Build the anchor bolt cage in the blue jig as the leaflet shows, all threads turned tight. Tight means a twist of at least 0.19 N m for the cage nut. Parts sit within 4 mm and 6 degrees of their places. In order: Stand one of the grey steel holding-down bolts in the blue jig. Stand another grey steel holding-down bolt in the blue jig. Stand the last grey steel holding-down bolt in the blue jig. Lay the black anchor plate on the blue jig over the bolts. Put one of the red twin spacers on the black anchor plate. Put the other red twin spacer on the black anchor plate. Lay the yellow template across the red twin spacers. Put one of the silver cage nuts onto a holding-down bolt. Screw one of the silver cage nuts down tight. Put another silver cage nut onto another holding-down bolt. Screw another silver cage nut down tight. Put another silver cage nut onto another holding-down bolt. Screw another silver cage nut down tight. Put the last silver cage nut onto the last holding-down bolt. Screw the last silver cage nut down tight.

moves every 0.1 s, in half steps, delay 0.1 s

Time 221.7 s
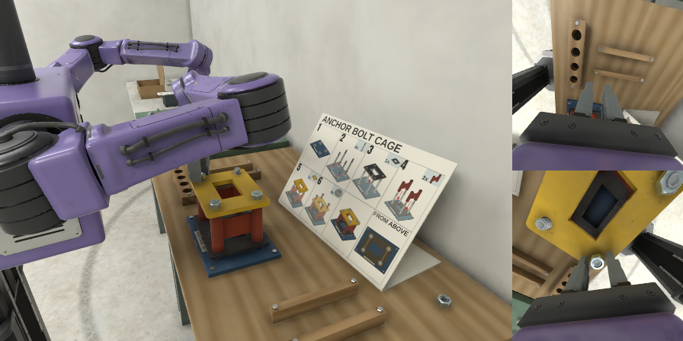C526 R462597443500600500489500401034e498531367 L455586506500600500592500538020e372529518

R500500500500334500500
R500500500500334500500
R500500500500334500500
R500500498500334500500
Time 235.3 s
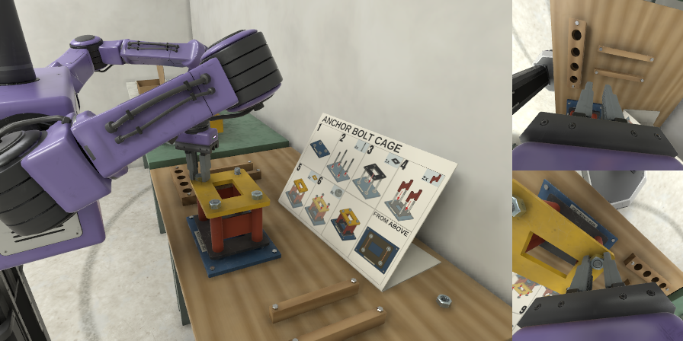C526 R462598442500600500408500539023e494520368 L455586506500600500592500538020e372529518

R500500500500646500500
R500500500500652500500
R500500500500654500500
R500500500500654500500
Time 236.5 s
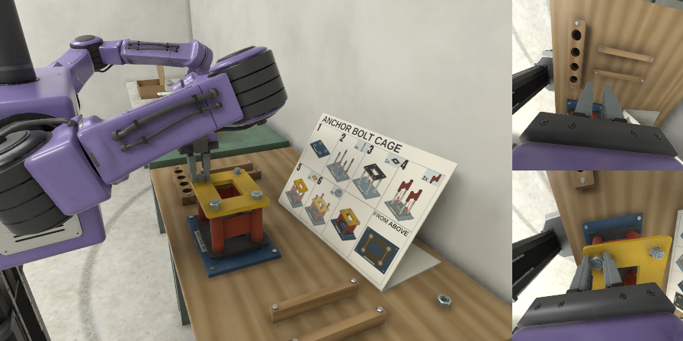C526 R462598442500600500598500520023e496525368 L455586506500600500592500538020e372529518

R500498500500654500500
R500498498500654500500
R500498498500652500500
R500498498500652500500
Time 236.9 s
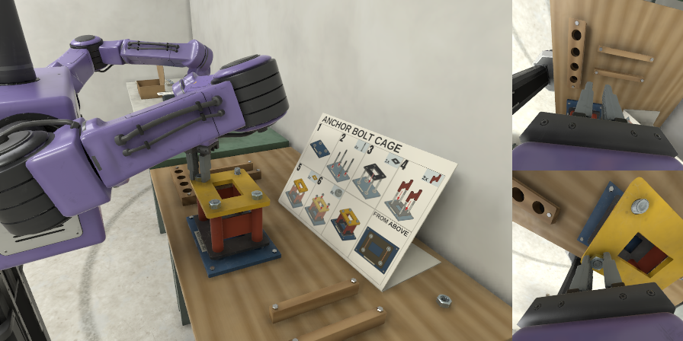C526 R462598443500600500581500442023e497528368 L455586506500600500592500538020e372529518

R500498498500654500500
R500498498500654500500
R500498498500650500500
R500498498500624500500
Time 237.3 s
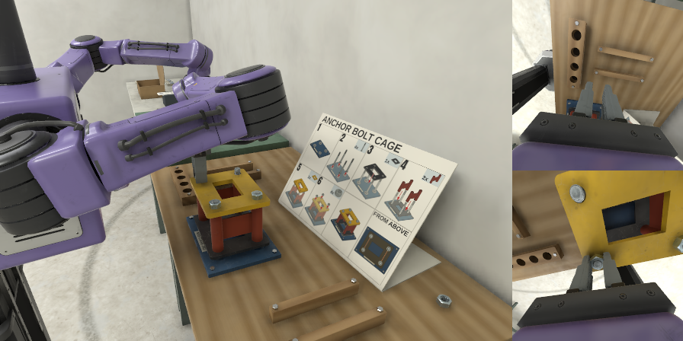C526 R462599443500600500522500402023e497530368 L455586506500600500592500538020e372529518

R500498500500596500500
R500498500500574500500
R500498500500564500500
R500498498500560500500
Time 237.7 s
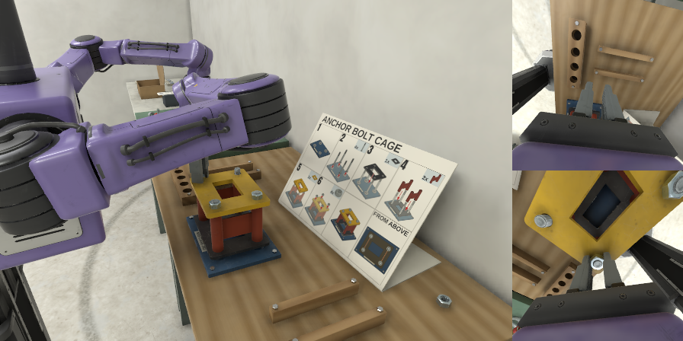C526 R462599443500600500469500405023e498533367 L455586506500600500592500538020e372529518

R500498500500558500500
R500498500500558500500
R500498500500558500500
R500498498500558500500
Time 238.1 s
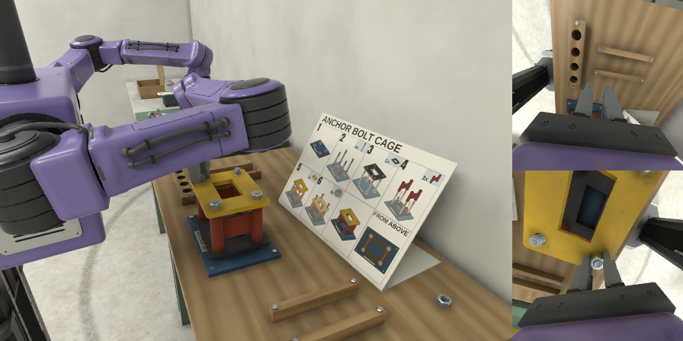C526 R462599443500600500440500420023e498535367 L455586506500600500592500538020e372529518

R500498500500558500500
R500498500500558500500e500500500
R500500500500498500500e500500500
hold
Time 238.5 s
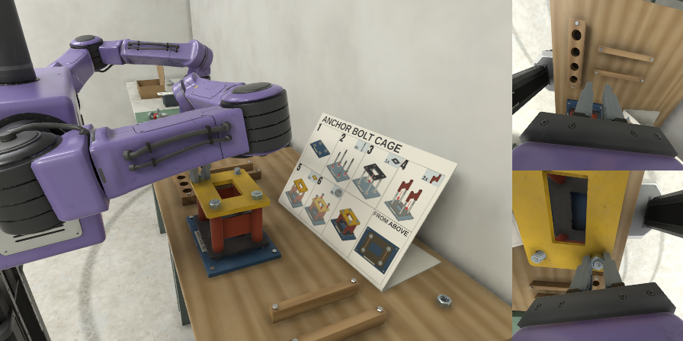C526 R462599442500600500420500440023e499536367 L455586506500600500592500538020e372529518

hold
hold
hold
R500500500500496500515
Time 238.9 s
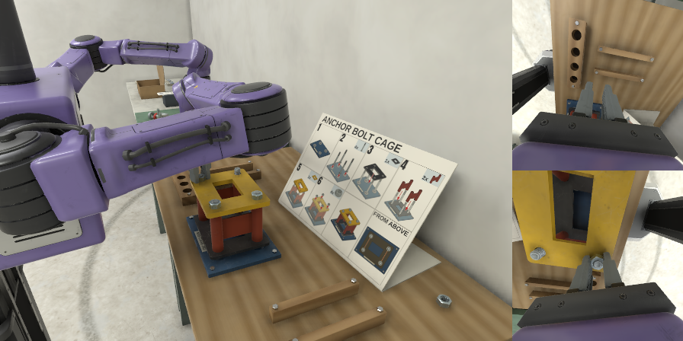C526 R462599442500600500426500433023e499536367 L455586506500600500592500538020e372529518

hold
hold
hold
hold
hold
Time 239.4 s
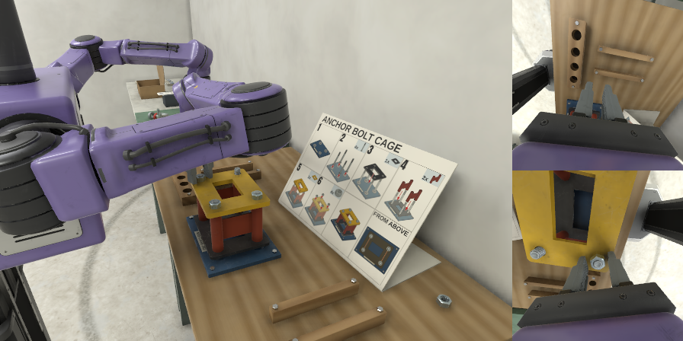C526 R462599443500600500427500432038e499536367 L455586506500600500592500538020e372529518

R500472498
R500448498
R500434500
R498438498
R500458500
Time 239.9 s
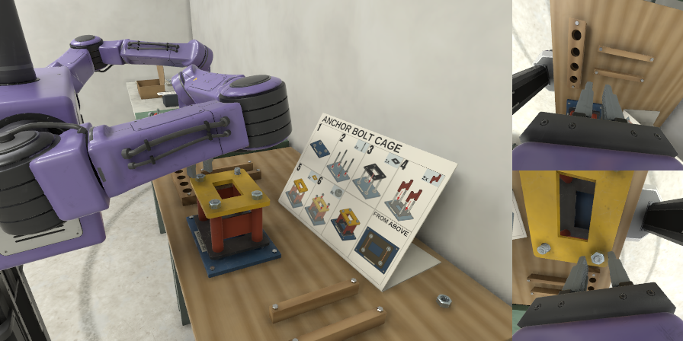C526 R462593442500600500427500432038e498533367 L455586506500600500592500538020e372529518

hold
hold
hold
hold
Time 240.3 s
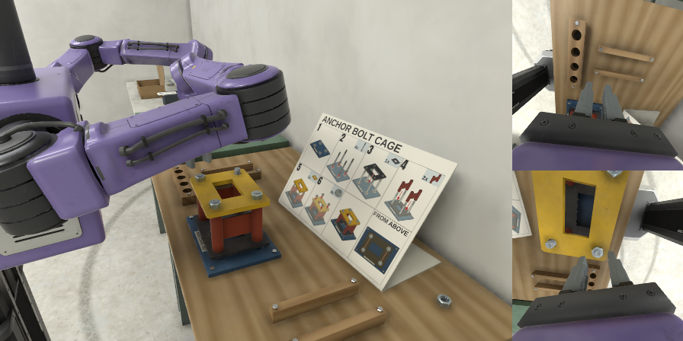C526 R462588443500600500427500432038e498530367 L455586506500600500592500538020e372529518

B504500502
B516500507
B532500514
B546501520
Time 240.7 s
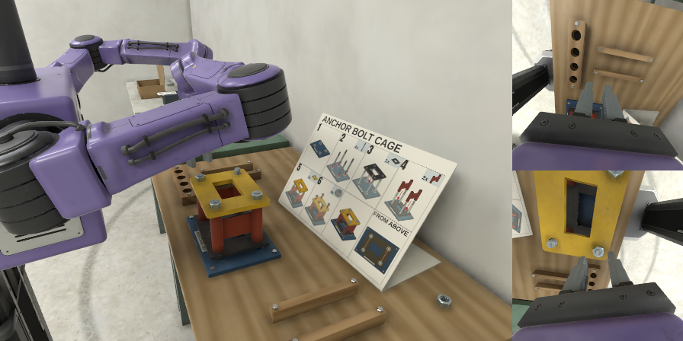C526 R464587444500600500427500431038e504530371 L456585507501600500592499539020e375529521

B553501523
L504504506 B553501522
B544501518
L494496494 B530501513
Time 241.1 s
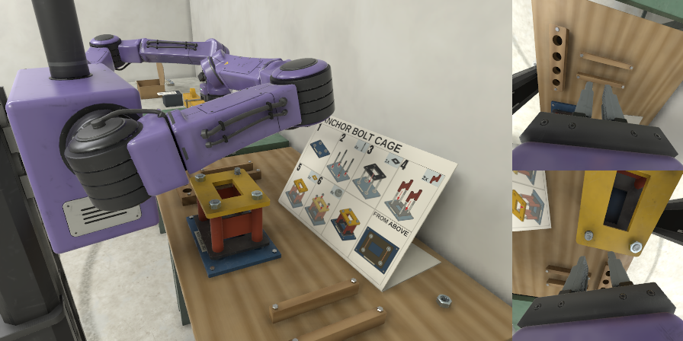C526 R480588461499600500432499427038e522530389 L469586523500600499590500545020e385529530

hold
hold
hold
hold
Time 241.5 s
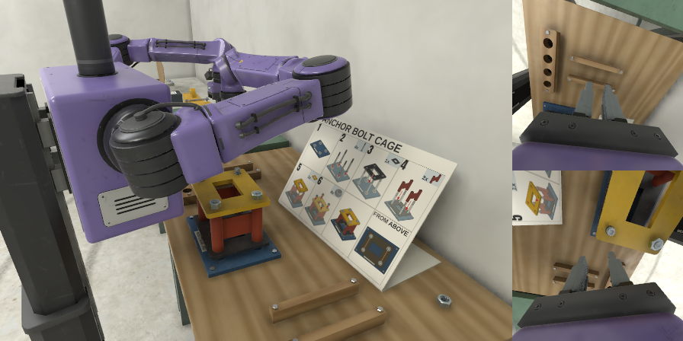C526 R483588464500600500433500426038e525530391 L470586526500600500589500546020e386529531

hold
hold
hold
hold
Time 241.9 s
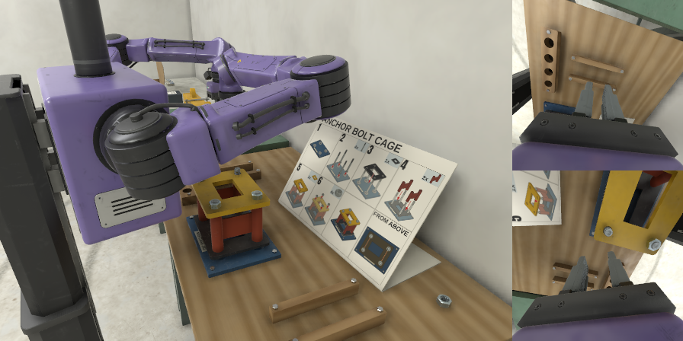C526 R483588464500600500433500426038e525530391 L471586526500600500589500546020e386529531

hold
hold
L502500502
R500500500
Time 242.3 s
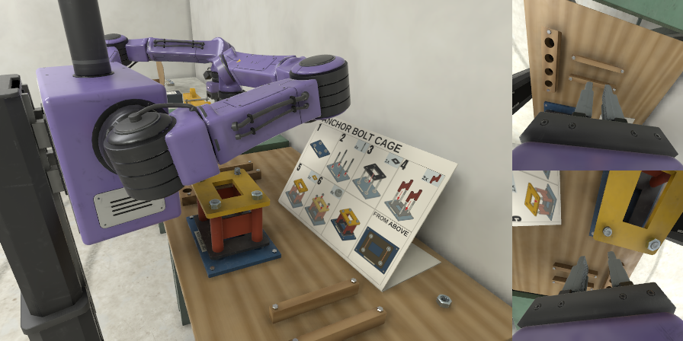C526 R483588464500600500433500426038e525530391 L470586526500600500589500546020e386529531

hold
hold
R513500487500494500500
R537500470500486500500
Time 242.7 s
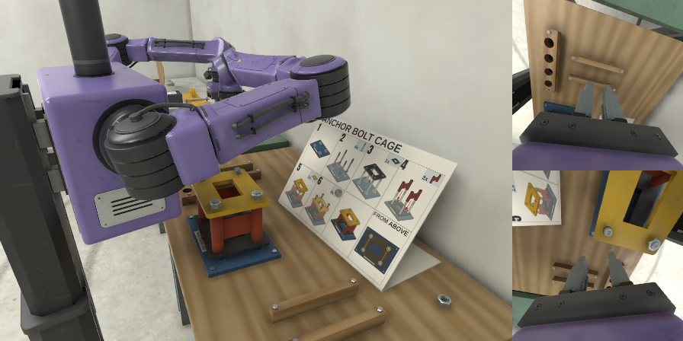C526 R482588464500600500433500426038e525530391 L470586526500600500589500546020e387529531

R568500447500474500500
R596498421500464500500
R616498404500456500500
R627498394500452500500
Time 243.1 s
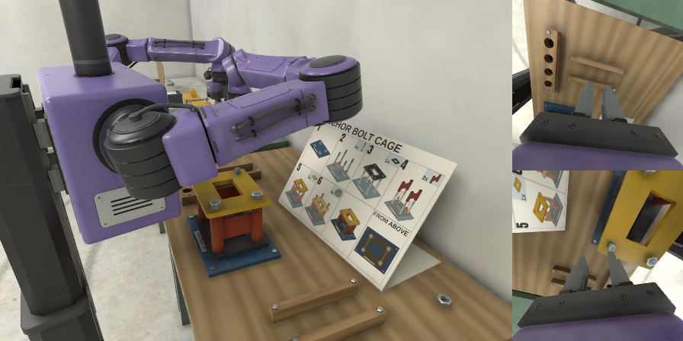C526 R491588457500600500441500419038e529530382 L470586526500600500589500546020e387529531

R631498392500450500500
R631498390498448500500
R631498390498448500500
R631498390498448498500
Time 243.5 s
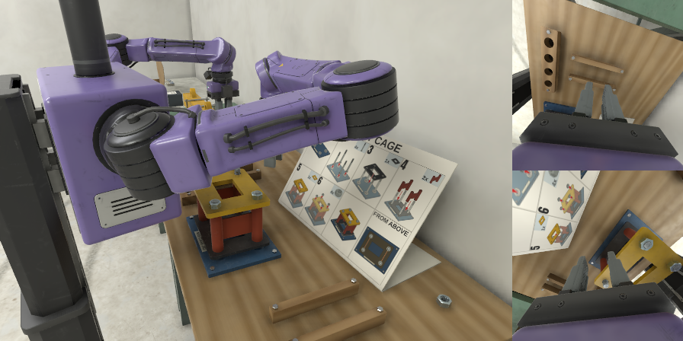C526 R513587439499600500468500405038e533528354 L471586526500600500589500546020e387529531

R633498390500448498500
R633498390500448498500
R633498390500448500500
R633498390498450500500
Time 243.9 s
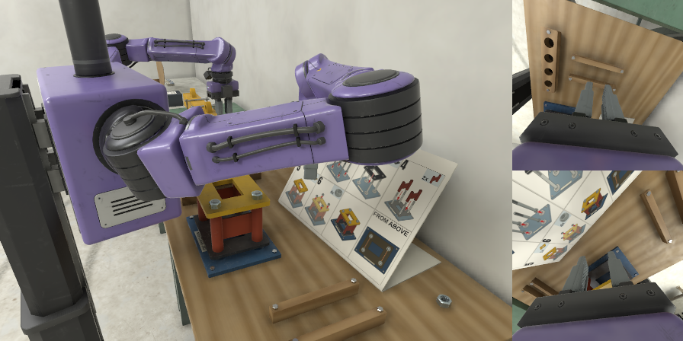C526 R534587422500600501496501400038e530529336 L471586526500600500589500546020e387529531

R633498390498450500500
R635498389498450498500
R635498389500448498500
R635496389500448498500
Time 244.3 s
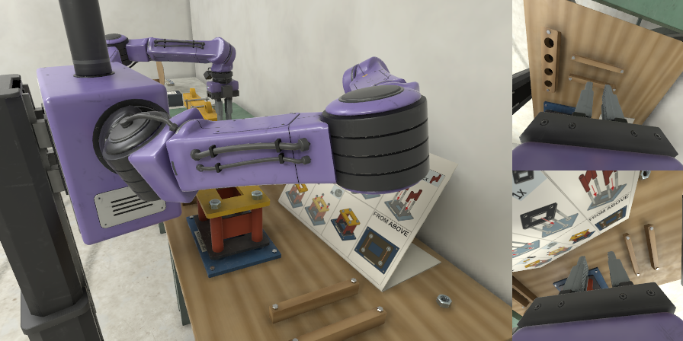C526 R552587407499600500519501402038e527530327 L471586526500600500589500546020e387529531

R635498389500448498500
R635498389498448498500
R627512394498452498500
R617532402498458498500
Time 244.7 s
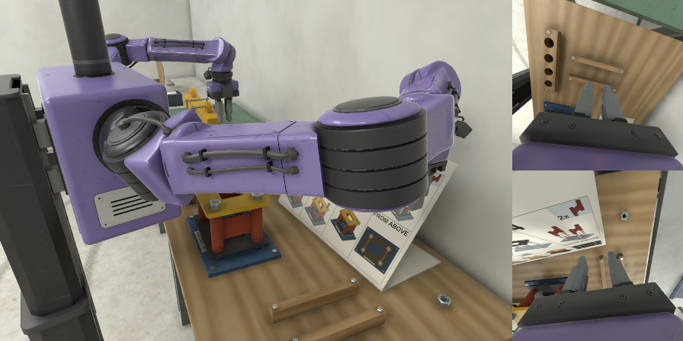C526 R573587391499600501546501411038e524531322 L470586526500600500589500546020e387529531

R592570423500468498500
R566610447500480498500
R541640468500488498500e515548511
R523650483e515552513
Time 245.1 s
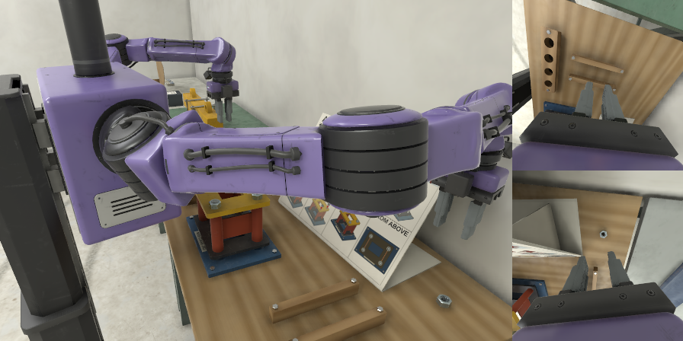C526 R590598377499600501563501422038e526535323 L471586526500600500589500546020e387529531

R512634491500496498500e513546513
R506604496e511540512
R504568498e509524512
Re504514506
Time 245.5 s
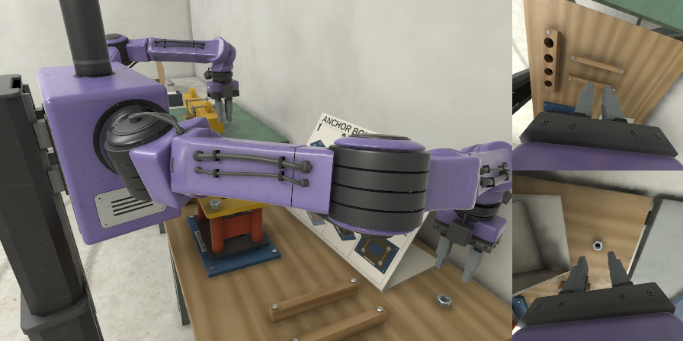C526 R592618375500600500565500424038e528542326 L471586526500600500589500546020e387529531

hold
hold
hold
hold
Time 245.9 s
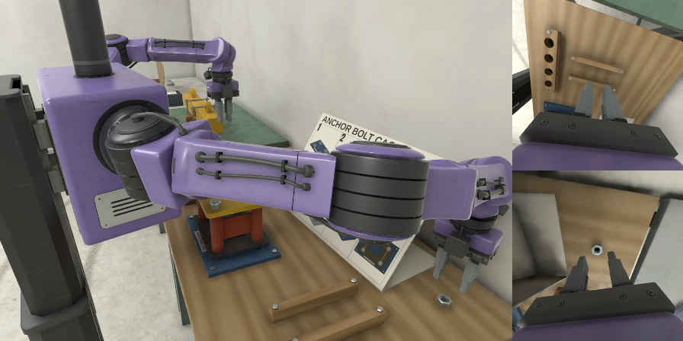C526 R592621375500600500565500424038e528542326 L471586526500600500589500546020e387529531

hold
R498520500
R498538502500498500500
R498556502
R500562502
R500560500500498500500
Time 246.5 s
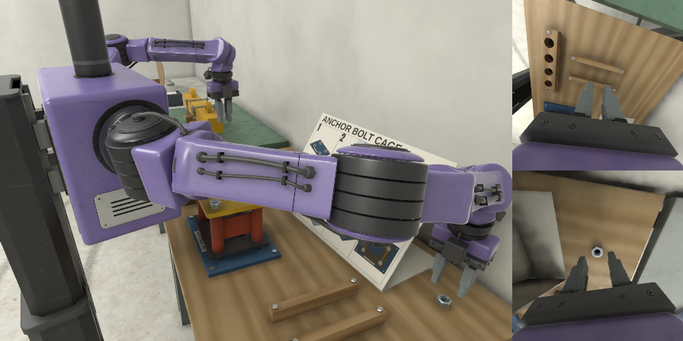C526 R592625375500600500565500424038e529544327 L470586526500600500589500546020e387529531

R500552500
R500536500
hold
hold
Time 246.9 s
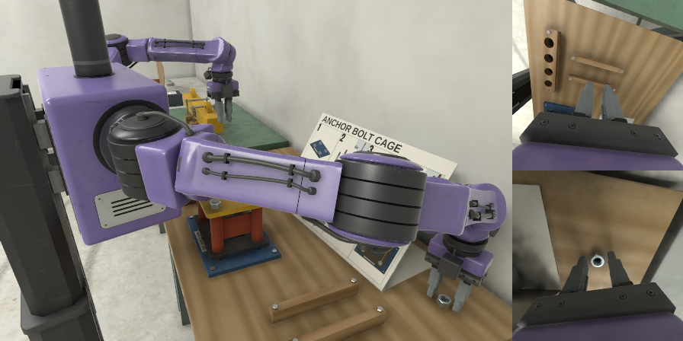C526 R592635375500600500566500425038e530547329 L471586526500600500589500546020e387529531

hold
hold
R498500500500500500462
hold
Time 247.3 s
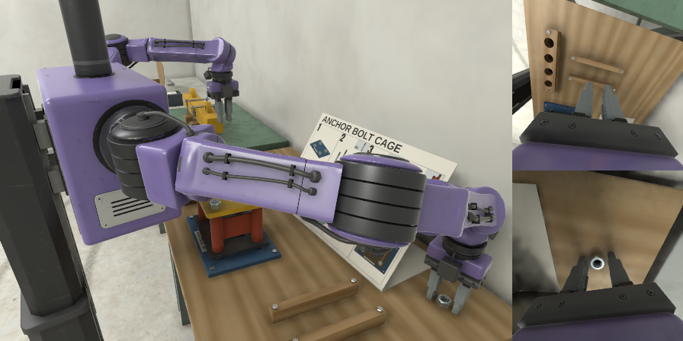C526 R592635375500600500566500425038e530547329 L470586526500600500589500546020e387529531

hold
hold
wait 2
R500470500
R500438500
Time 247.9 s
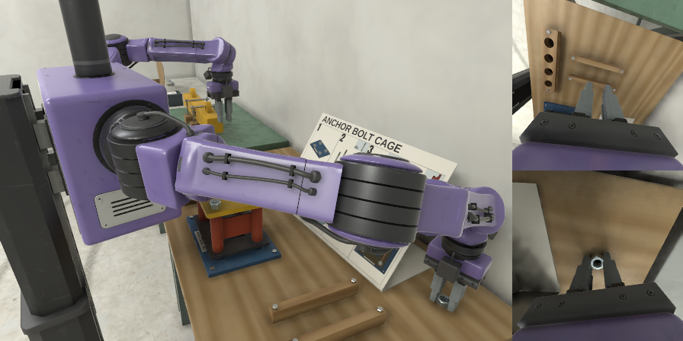C526 R592635375500600500566500425023e530547329 L471586526500600500589500546020e387529531

R502394500
R500362500
R500342500
R498334502
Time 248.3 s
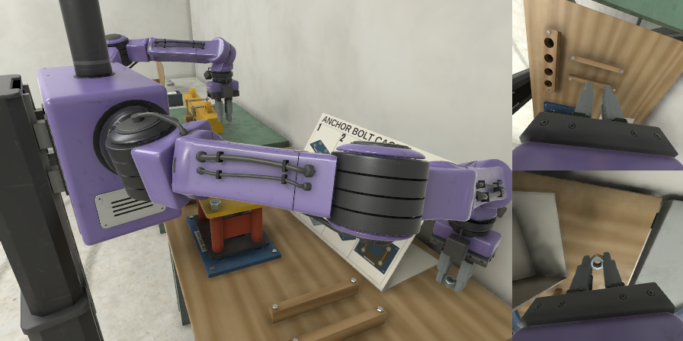C526 R592616375500600501566500425023e528540325 L471586526500600500589500546020e387529531

R494338504
R484352509498496502500
R461390528498470500500
R432430547498436500500
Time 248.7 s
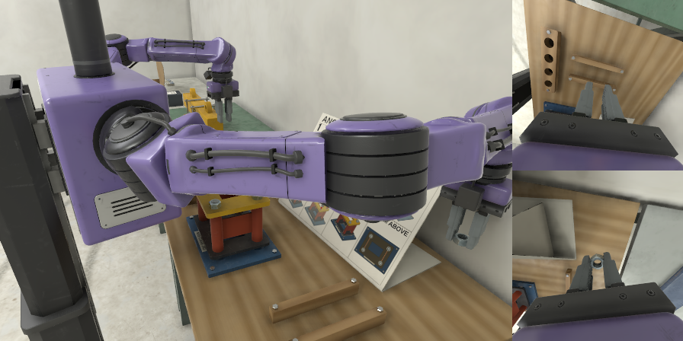C526 R591595376500600500567500425023e526534323 L471586526500600500589500546020e387529531

R403468571500400500500
R382490586500376502500
R368502594500364502500e498498496
R363504599500358502500
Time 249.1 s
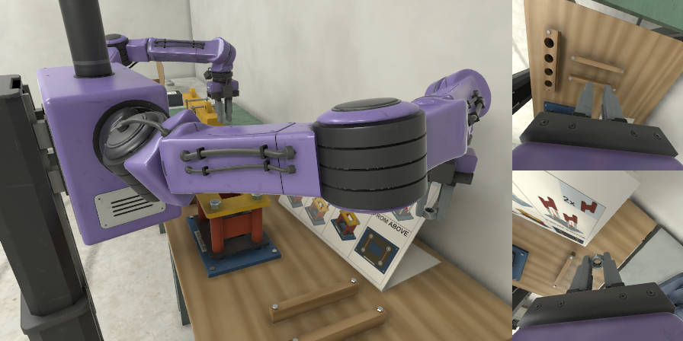C526 R574589389501600500597499477023e524530321 L471586526500600500589500546020e387529531

R359504599500358502500
R359502601500358502500
R359502601500358502500
R359502601500358502500
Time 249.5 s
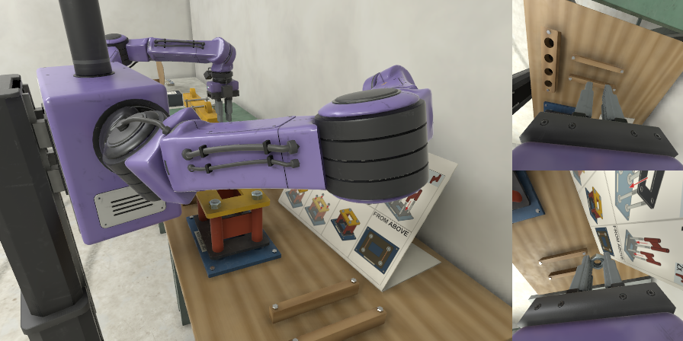C526 R555589402501600500591500542023e525529323 L471586526500600500589500546020e387529531

R359502601500358502500
R359502601502360502500
R359502601502360502500
R359502601502360502500
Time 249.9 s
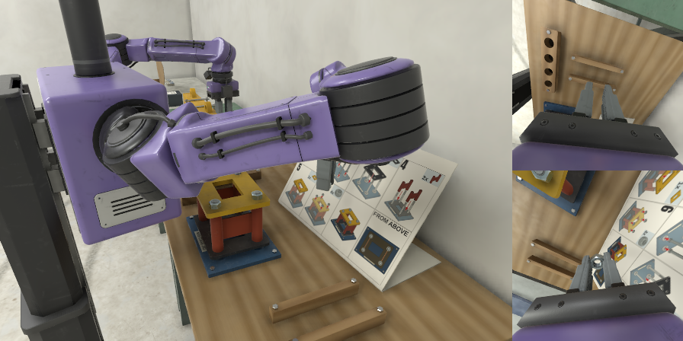C526 R530590419501600500528500596023e528523336 L471586526500600500589500546020e387529531

R359502601500358502500e516476617
R357504601500358502500
R357504603500358502500
R357502601500360502500
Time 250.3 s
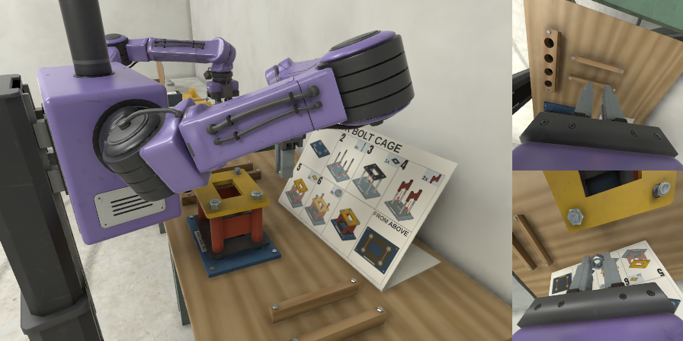C526 R512590433501600499462501593023e530519350 L471586526500600500589500546020e387529531

R363502599502366502500
R374502590502376502500
R401512569502404502500
R432520547502436502500
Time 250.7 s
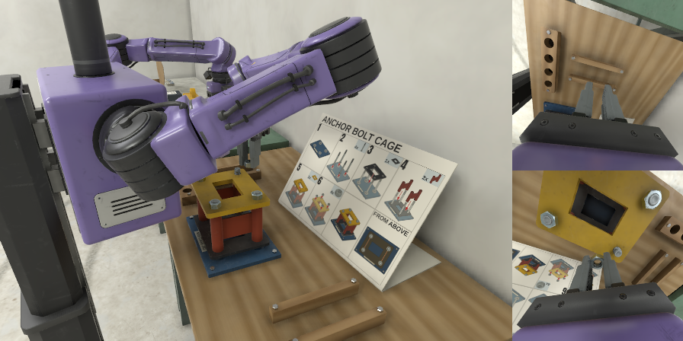C526 R491590447501600499411501546023e527516372 L470586526500600500589500546020e387529531

R463518526502466502500
R483512513
hold
hold
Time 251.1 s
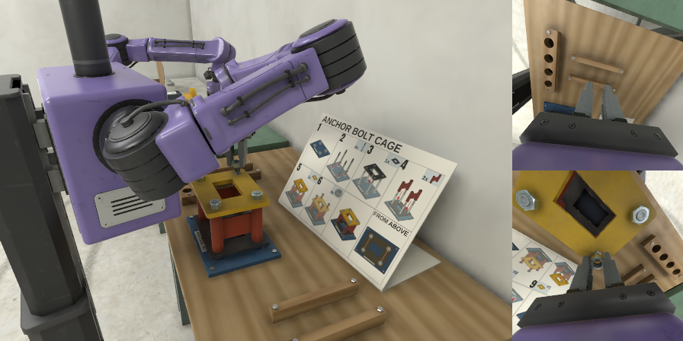C526 R485593452500600500403500526023e525517381 L471586526500600500589500546020e387529531

hold
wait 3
R502502500
R502506500
R502510500
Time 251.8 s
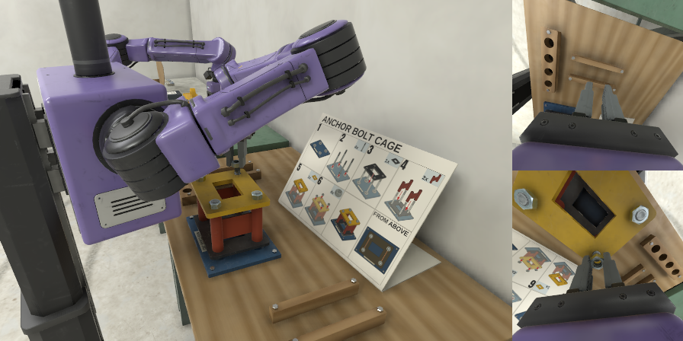C526 R484593452500600500403500526023e525517381 L470586526500600500589500546020e387529531

R502512500
R502512500
R500512500
R500514500
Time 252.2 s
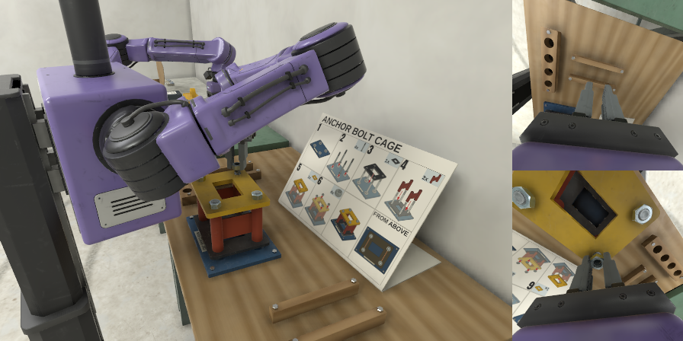C526 R485595452500600500403500526023e525518381 L471586526500600500589500546020e387529531

R500514500
R500512500
hold
R500500500
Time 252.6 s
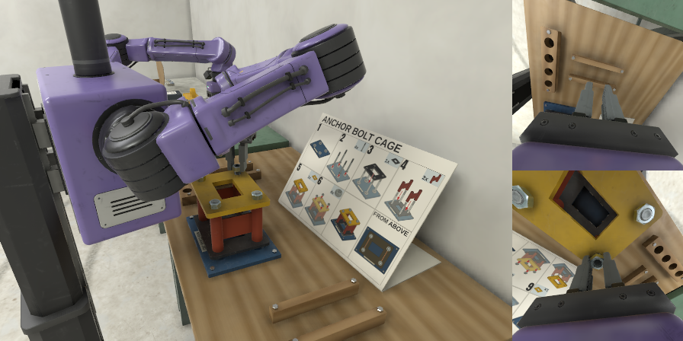C526 R485596452500600500403500526023e526519382 L470585526500600500589500546020e387529531

hold
hold
hold
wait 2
R498500500500548500500
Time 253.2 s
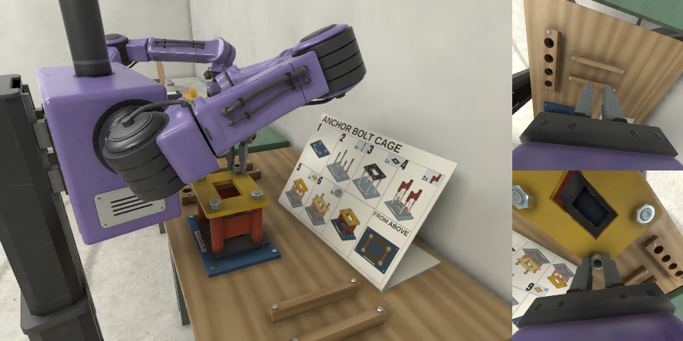C526 R485596452500600500403500526023e526519382 L470586526500600500589500546020e387529531

R498500500500596500500
R498500500500638500500
R500500498500654502500
R500500498500660502500
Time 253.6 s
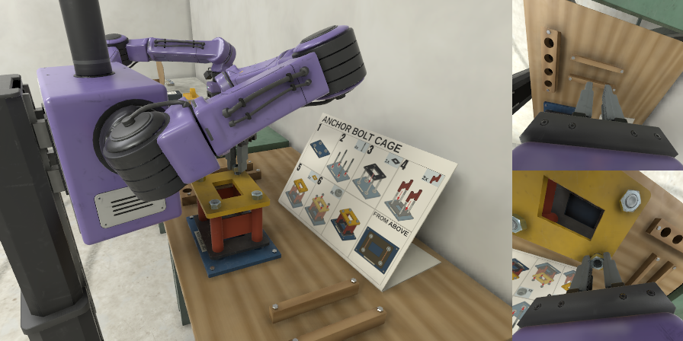C526 R485596452500600500427500568023e526520382 L471586526500600500589500546020e387529531

R500500498500660502500
R498500498500662500500
R498500498500662500500
R498500498500662500500
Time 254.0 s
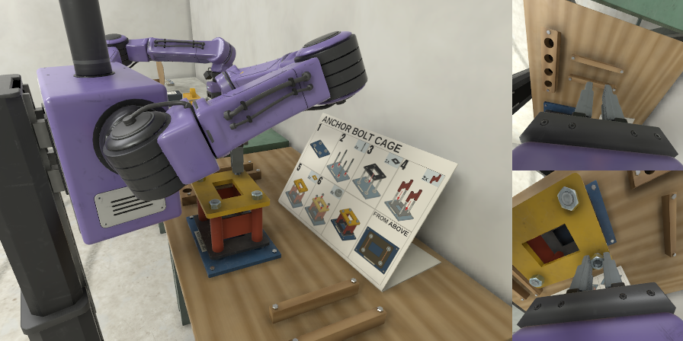C526 R485596452500600500504500600023e527522382 L471586526500600500589500546020e387529531

R498500498500662502500
R498500498500662502500
R498500498500662500500
R498500498500662500500
